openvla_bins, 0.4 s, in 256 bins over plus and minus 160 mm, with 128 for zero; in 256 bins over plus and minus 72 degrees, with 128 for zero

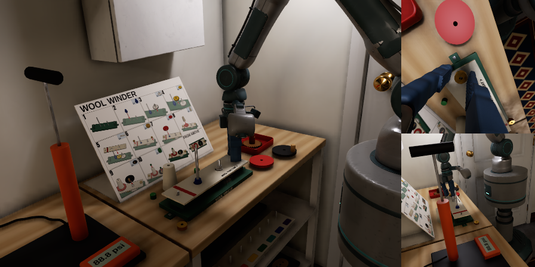R 108 74 1031, 6 96 26, 6 26 -96, 34. Base. Camera 517, -6 -93 -37

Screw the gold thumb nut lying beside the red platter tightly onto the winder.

136 126 133 123 44 94 97 128 128 128
